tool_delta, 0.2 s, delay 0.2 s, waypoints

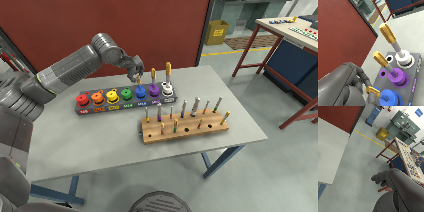R 556 173 137, 0 100 0, 18 0 98, 96, tips 15 -12 123, 21 106 124, 4 106 125, -13 107 122, -28 104 102. L -103 382 503, 2 100 4, -47 4 -88, 2, tips 19 -36 106, 18 -60 109, 6 -45 63, -10 -43 56, -22 -42 51. Base. Head 11 46. Camera 527, -1 75 66, 100 1 0

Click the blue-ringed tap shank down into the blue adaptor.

R500500500500500500500 L502502502501501500498t501497498i501505498m500500500r500501501l501500500 B500500500
